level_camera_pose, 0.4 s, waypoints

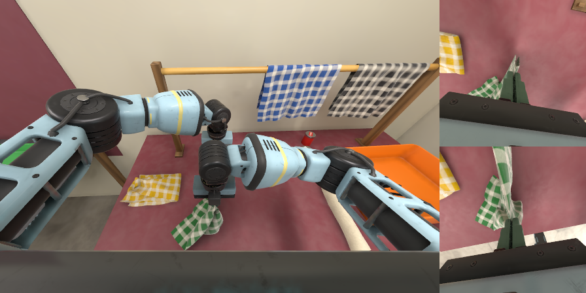R -16 460 209, -2 100 0, 100 2 2, 2. L -11 463 406, -1 100 0, 100 1 0, 2. Base. Head 0 45. Camera 1430, 0 70 71, 100 0 0
R496615302498600500600502502002 L497616351499600500600501500002 B500500500 E500500

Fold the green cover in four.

R496626302499600500600501502004 L498626351500600500600500500002
